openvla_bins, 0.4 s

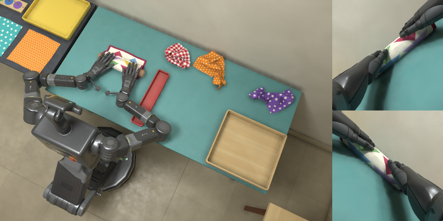R -236 -211 1764, 11 -25 96, 19 -95 -26, 29, tips 55 104 74, 26 144 97, 4 153 102, -18 145 97, -40 123 84. L -386 -279 1786, 30 -16 94, -52 79 31, 30, tips 56 -104 74, 27 -144 96, 4 -153 102, -18 -145 98, -40 -124 84. Base. Camera 1626, 1 -28 -96

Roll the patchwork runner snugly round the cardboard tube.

127 127 125 128 128 128 78 128 128 128 128 128 128 128 128 128 128 128 128 128 128 128 128 127 124 128 128 128 79 128 128 128 128 128 128 128 128 128 128 128 128 128 128 128 128 128 128
